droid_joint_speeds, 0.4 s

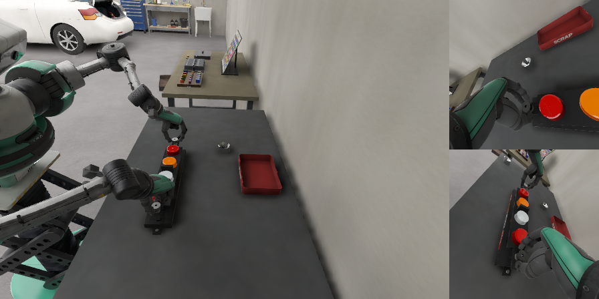R joints 105 59 -93 98 114 -61 -38, 530 -174 85, 0 -1 -100, 32 95 -1, 26, tips 15 27 125, 25 67 125, 6 68 125, -10 42 57, -22 42 51. L joints 121 48 -110 116 64 -83 95, 530 171 85, -1 1 -100, -90 -43 0, 26, tips 15 -26 124, 23 -67 125, 6 -66 124, -10 -41 58, -22 -41 52. Torso joints 199. Base. Camera 690 -605 596, 5 81 -58, 100 -2 5

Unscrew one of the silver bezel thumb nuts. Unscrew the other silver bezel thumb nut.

[0.23, 0.13, -0.23, 0.63, -1.47, 0.10, 2.67, 0.67, 0.000, 0.000, 0.000, 0.000, 0.000, 0.000, 0.000, 0.000, 0.000, 0.000, -0.005, 0.014, 0.003, -0.007, 0.014, -0.03, 0.48, 0.01, -0.02, 0.46, 1.05, -2.08, 0.68, -0.001, -0.003, 0.001, 0.000, 0.000, 0.000, 0.000, 0.000, 0.000, 0.000, 0.004, 0.013, 0.001, 0.001, 0.011, 0.000, 0.000, 0.000, 0.000]
